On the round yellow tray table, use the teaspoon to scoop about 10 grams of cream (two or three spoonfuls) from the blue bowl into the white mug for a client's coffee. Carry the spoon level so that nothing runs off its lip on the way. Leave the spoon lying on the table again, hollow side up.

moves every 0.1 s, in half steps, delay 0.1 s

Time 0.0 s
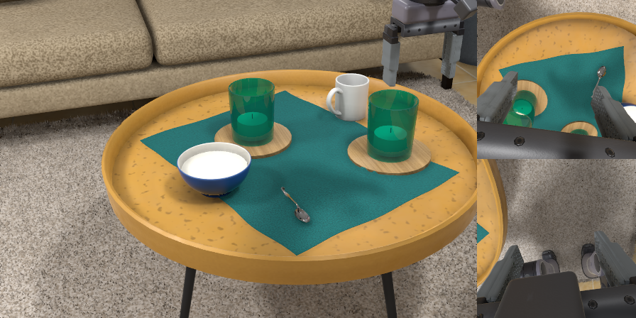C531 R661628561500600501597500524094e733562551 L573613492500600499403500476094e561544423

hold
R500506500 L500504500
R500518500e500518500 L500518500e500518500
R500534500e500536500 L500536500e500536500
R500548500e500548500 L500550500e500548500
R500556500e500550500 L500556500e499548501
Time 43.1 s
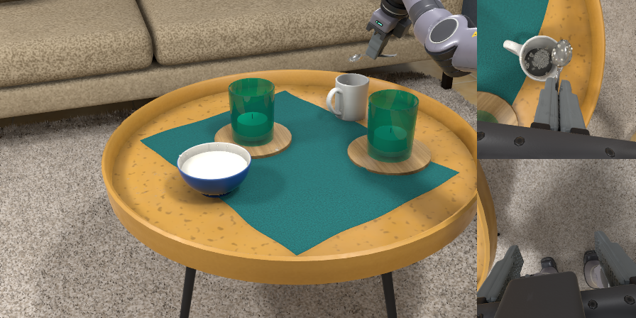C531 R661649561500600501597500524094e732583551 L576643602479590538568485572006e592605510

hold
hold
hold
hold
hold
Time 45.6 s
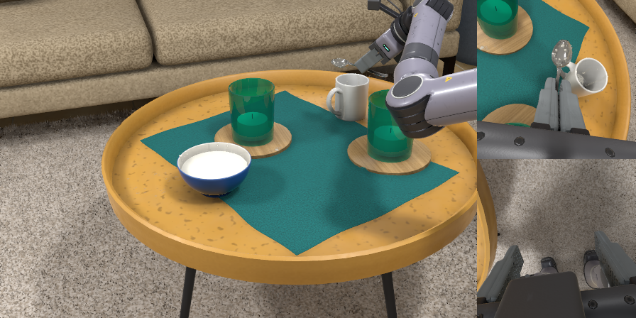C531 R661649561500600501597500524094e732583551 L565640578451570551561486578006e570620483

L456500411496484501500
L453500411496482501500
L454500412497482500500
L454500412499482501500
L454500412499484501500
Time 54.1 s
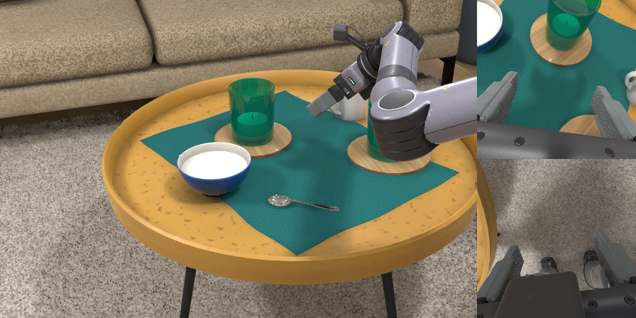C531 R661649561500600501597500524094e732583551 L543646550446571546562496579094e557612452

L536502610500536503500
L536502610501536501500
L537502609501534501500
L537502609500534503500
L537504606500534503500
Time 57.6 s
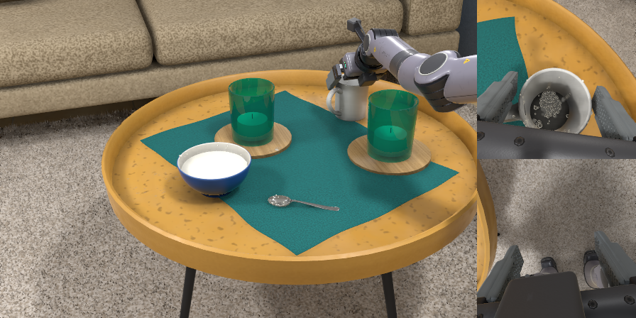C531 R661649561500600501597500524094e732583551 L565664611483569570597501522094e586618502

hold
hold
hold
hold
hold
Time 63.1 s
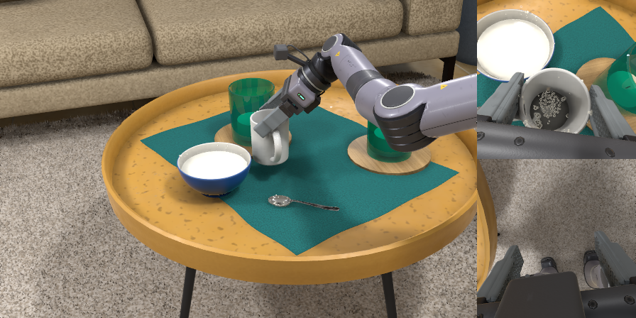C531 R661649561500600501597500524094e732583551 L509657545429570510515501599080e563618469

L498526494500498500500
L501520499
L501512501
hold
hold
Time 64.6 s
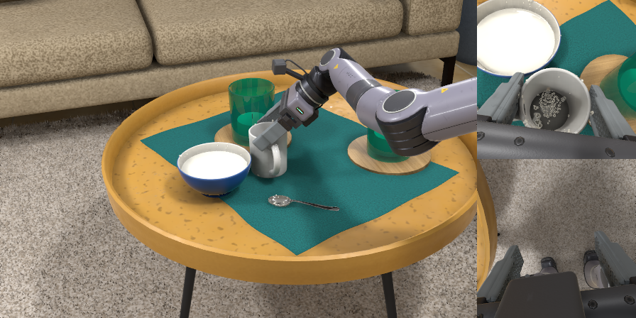C531 R661649561500600501597500524094e732583551 L508663544429570509513500599080e564620469

L501508499
L500500500500500500514
hold
hold
hold
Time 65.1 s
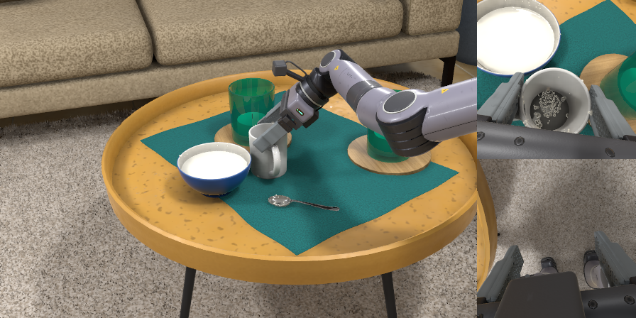C531 R661649561500600501597500524094e732583551 L508664544429570509513500599082e564620469

hold
hold
hold
L500490500
L500480500
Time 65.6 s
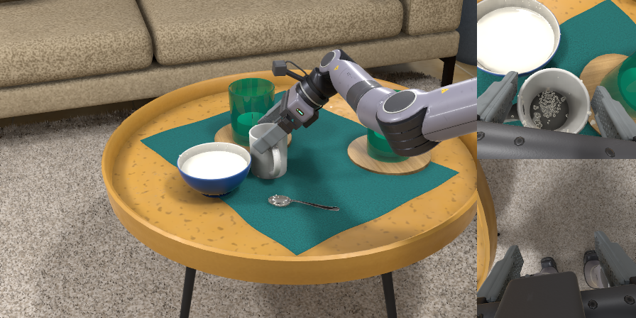C531 R661649561500600501597500524094e732583551 L508664544429570509513500599094e564620469

L500468500
L501464499
L505462493
L510468484501500499460
L521480466501502499460
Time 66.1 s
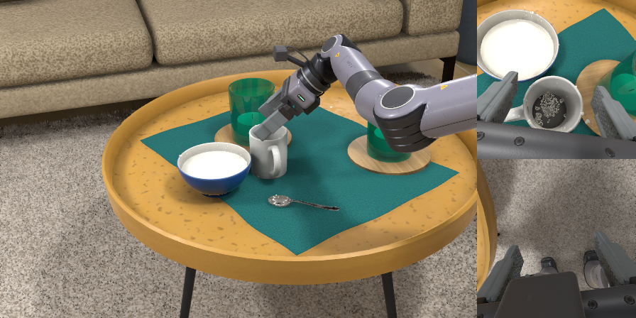C531 R661649561500600501597500524094e732583551 L509655543429570509513500599094e562618468

L530492447504504499460
L540498433504506499500
L544500423503506497460
L549506419503504497471
L549516419506504498500
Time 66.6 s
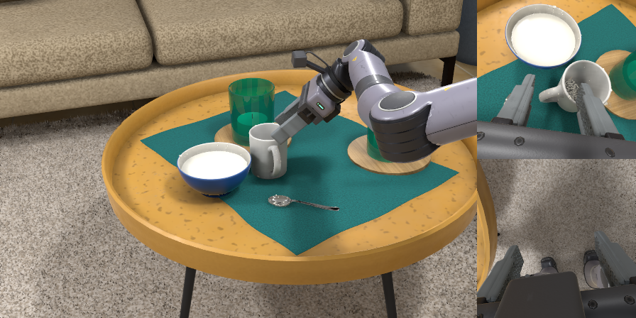C531 R661649561500600501597500524094e732583551 L518653528430570515518497598054e557612450

L546536422506506498500
L543554428503506497500
L535568443
L524572460501502499500
L513572478
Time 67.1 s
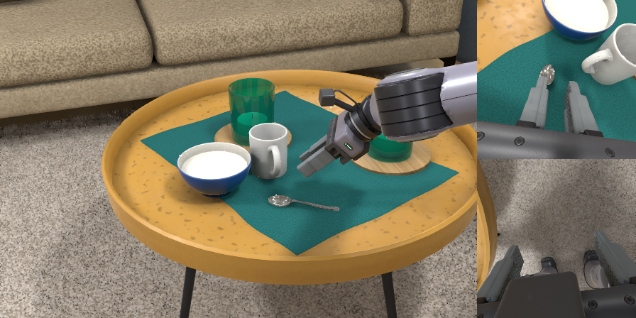C531 R661649561500600501597500524094e732583551 L529665510432570520521493597024e554596435

L503568492
L501552499
L500534500
L500514500
hold
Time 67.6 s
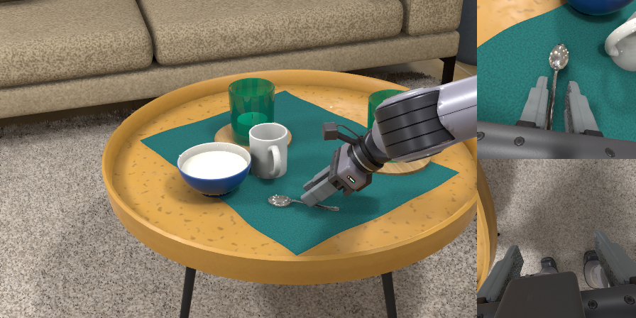C531 R661649561500600501597500524094e732583551 L530678508432570521522492597024e556604435

L500500500
hold
hold
hold
L500502500
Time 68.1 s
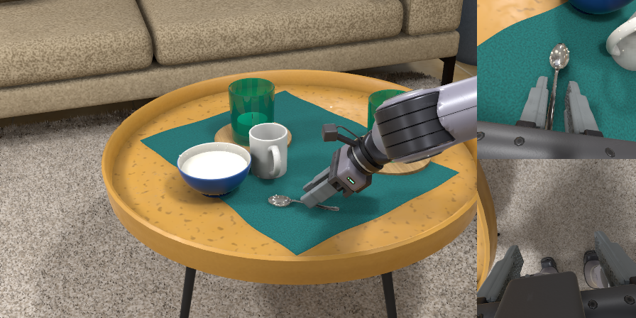C531 R661649561500600501597500524094e732583551 L530679508432570520522493597024e556604435

L501506499499502499500
L501510499499504499500
L500510500
L500512500
L501512499
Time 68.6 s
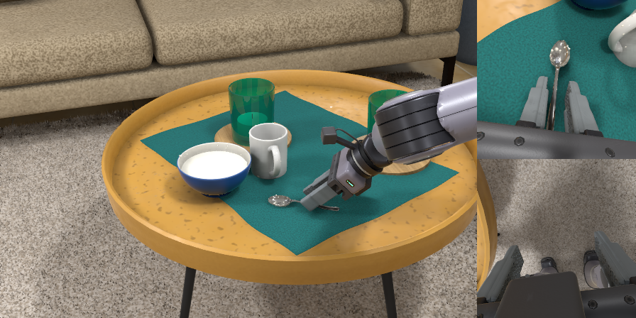C531 R661649561500600501597500524094e732583551 L530681508433571521523493597024e556605435

L501510499
L500500500
hold
hold
hold
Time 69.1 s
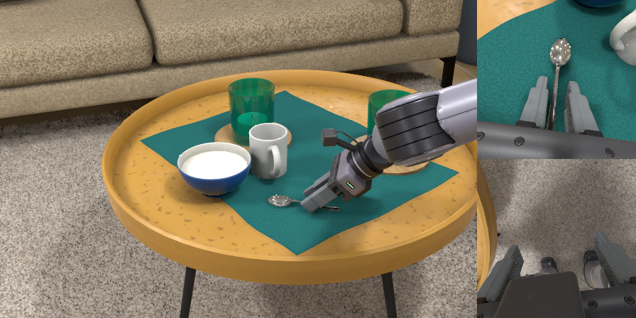C531 R661649561500600501597500524094e732583551 L530681508433571521523493597024e556605435

hold
hold
L500500500500500500497
hold
hold
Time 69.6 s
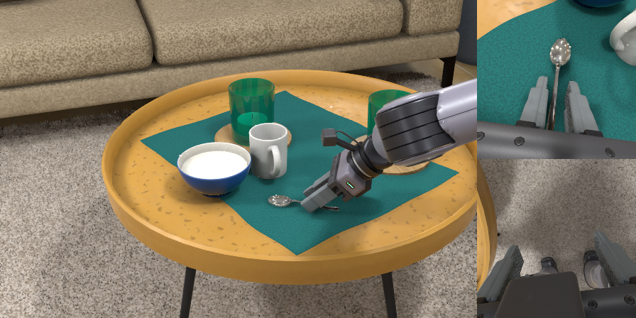C531 R661649561500600501597500524094e732583551 L530681508433571521523493597024e556605435

hold
L499500499500500500497
hold
L500500500500500500497
hold
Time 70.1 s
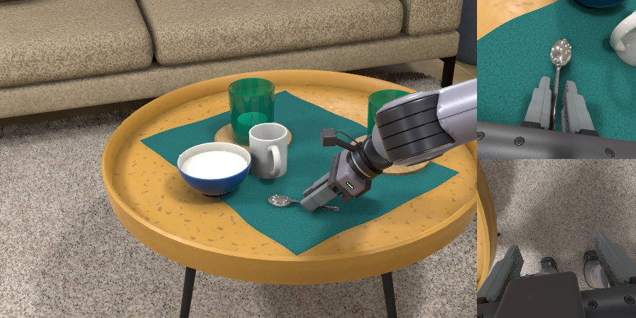C531 R661649561500600501597500524094e732583551 L530681508433571521523493597015e556605435

L500500500500500500497
hold
L500500500500500500497
hold
L500500500500500500497
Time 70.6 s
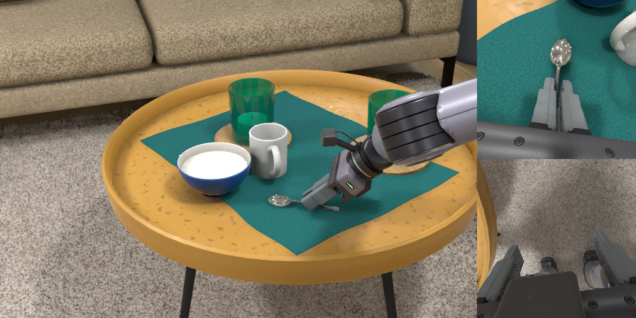C531 R661649561500600501597500524094e732583551 L530681508433571521523493597009e556605435

hold
hold
hold
hold
L500500500500500500507
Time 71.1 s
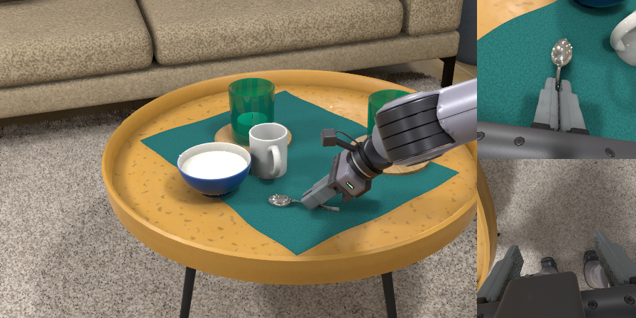C531 R661649561500600501597500524094e732583551 L530681508433571521523493597006e556605435

hold
hold
hold
hold
hold
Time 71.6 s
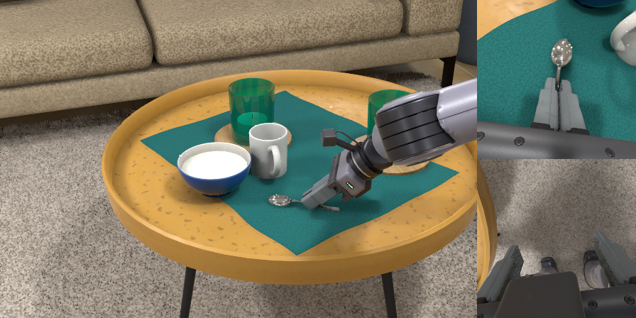C531 R661649561500600501597500524094e732583551 L530681508433571521523493597006e556605435

hold
hold
hold
L500502500
hold
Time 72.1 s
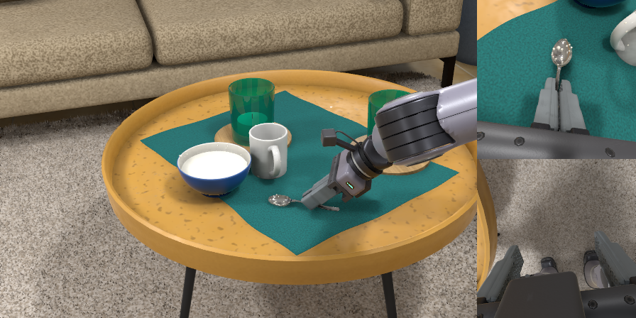C531 R661649561500600501597500524094e732583551 L530681508433571521523493597006e556605435

hold
L501490499497500500500
L501474499496500498500
L499446501492500499500
L499426501487500498500
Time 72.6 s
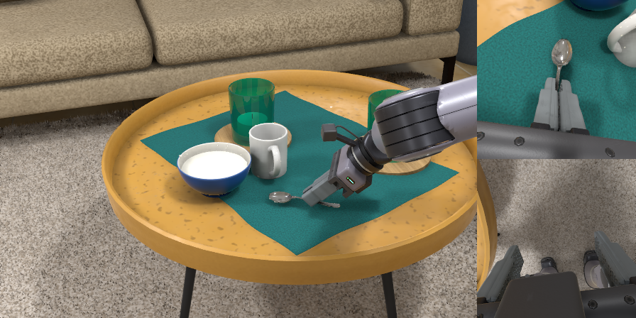C531 R661649561500600501597500524094e732583551 L530679508433572520523494597006e556604435

L497412503486500496500
L493416504485500495500
L477436510486504493500
L459460517489508494500
L437480526491512492500
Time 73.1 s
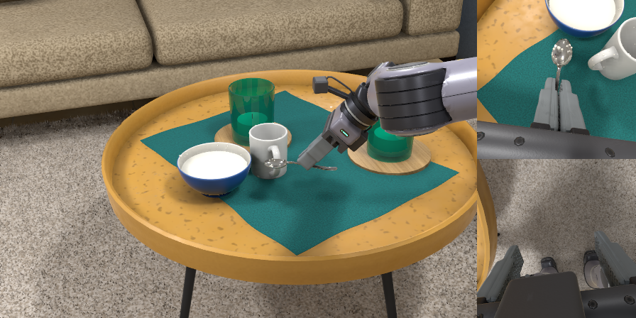C531 R661649561500600501597500524094e732583551 L527659509437577512526506596006e554594435

L421494535491514490500
L411502538489516488500
L407502540491518490500
L406500538491518490500
L410502537489518491500
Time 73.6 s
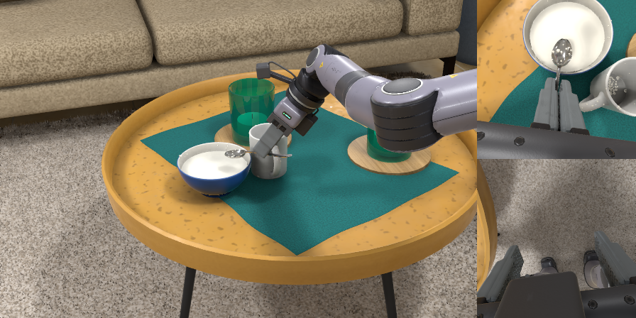C531 R661649561500600501597500524094e732583551 L505658519446583513539511591006e555603441

L423506533491516492500
L440512526492514494500
L461522516493508495500
L480532507495504497500
L491538502
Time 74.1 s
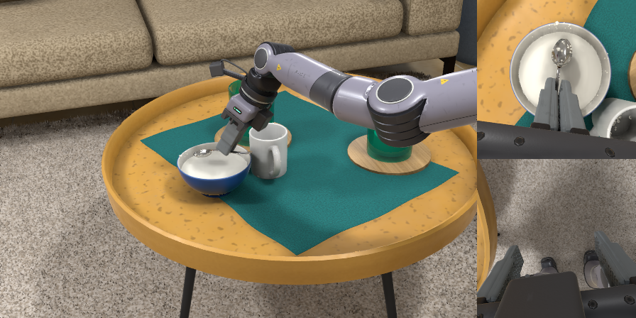C531 R661649561500600501597500524094e732583551 L490661526454588512550514585006e558611460

L497538500499500499500
L499530499499500499500
L500518500
L500508500
hold
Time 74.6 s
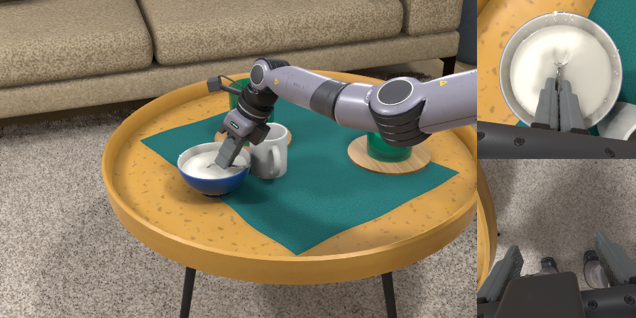C531 R661649561500600501597500524094e732583551 L489668526455589511551515585006e559613464

hold
hold
hold
L499486499509500519500
L500474497519500537500
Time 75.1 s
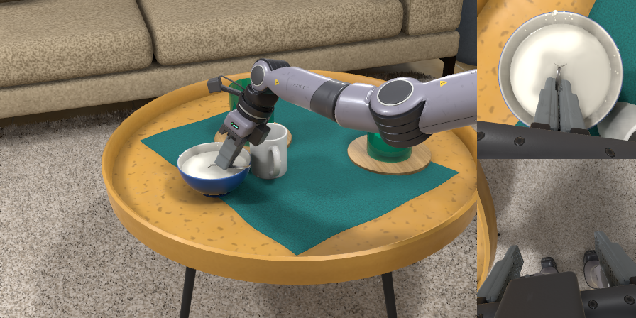C531 R661649561500600501597500524094e732583551 L489668526455588512550515585006e559613464

L503470497524502543500
L506476500522502537500
L504482502517500528500
L501488501510500515500
hold
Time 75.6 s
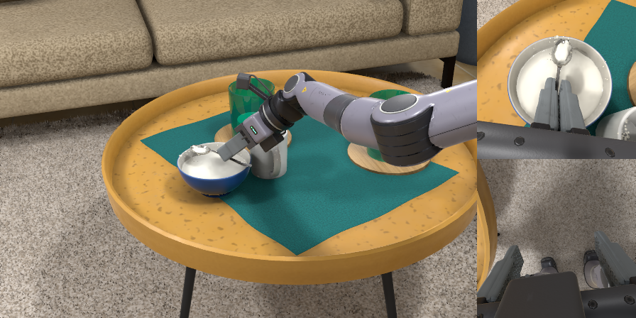C531 R661649561500600501597500524094e732583551 L490663525431568525546515588006e557612447

L500498500501500501500
hold
hold
hold
hold
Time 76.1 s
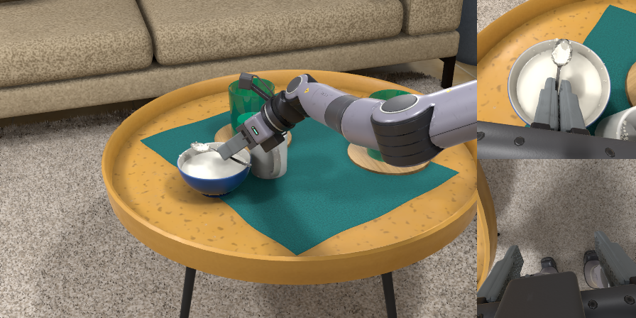C531 R661649561500600501597500524094e732583551 L490662525429565526546514588006e557611446

hold
hold
hold
hold
hold
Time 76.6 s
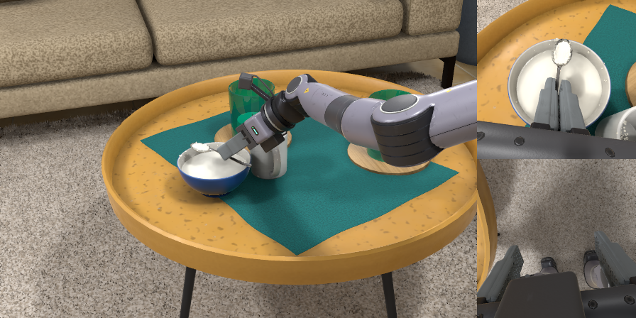C531 R661649561500600501597500524094e732583551 L490662525429565526546514588006e557611446

hold
hold
L501500501500500503500
L503498500498500504500
L508496501
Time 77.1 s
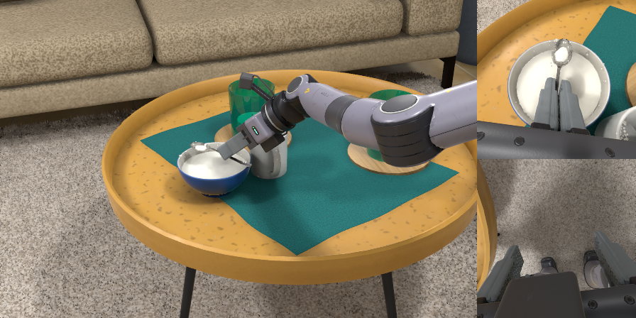C531 R661649561500600501597500524094e732583551 L490662525429565526545515588006e557611446

L514490501
L525484504
L534480505
L545478508
L550478512499500499500
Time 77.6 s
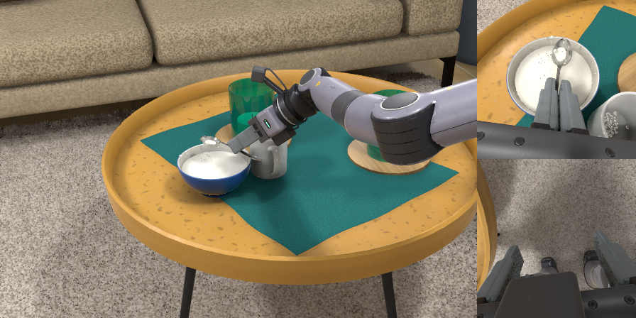C531 R661649561500600501597500524094e732583551 L496658526428564526545516588006e556610444

L557482513499500496500
L560484516
L563490519500500497500
L562496522502500496500
L558500523
